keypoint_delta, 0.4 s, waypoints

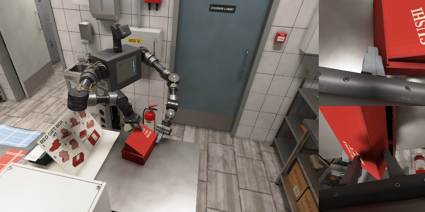R -110 914 1054, 39 92 8, -87 34 35, 48. L 25 1013 1034, -41 57 -71, -87 0 50, 0. Base. Camera 1930, 2 57 82, 100 -4 0

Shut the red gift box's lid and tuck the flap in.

R477531508532469487550489480 L498500500501501500502501500
